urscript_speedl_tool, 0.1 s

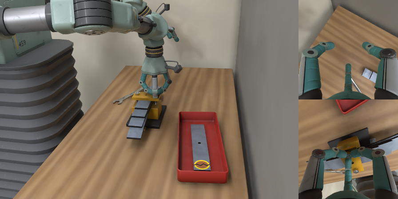R 3 437 934, -1 100 0, -89 -1 -46, 12, tips 0 -13 131, 13 7 132, -12 7 132. L 71 327 1256, 61 78 12, 61 -37 -70, 80, tips 0 48 147, 41 -24 147, -41 -24 147. Base. Camera 1368, -2 44 90, 100 4 0

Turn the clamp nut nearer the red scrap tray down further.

speedl(in_tool([0.003, 0.005, 0.000, -0.03, 0.00, 1.39]), a=5) # right
rq_move(255) # right
set_thumb([0.000, 0.000, 0.000]) # right
set_index([0.000, 0.000, 0.000]) # right
set_middle([0.000, 0.000, 0.000]) # right
speedl(in_tool([0.000, 0.000, 0.000, 0.00, 0.00, 0.00]), a=5) # left
rq_move(111) # left
set_thumb([0.000, 0.000, 0.000]) # left
set_index([0.000, 0.000, 0.000]) # left
set_middle([0.000, 0.000, 0.000]) # left
set_base([0.000, 0.000, 0.00])
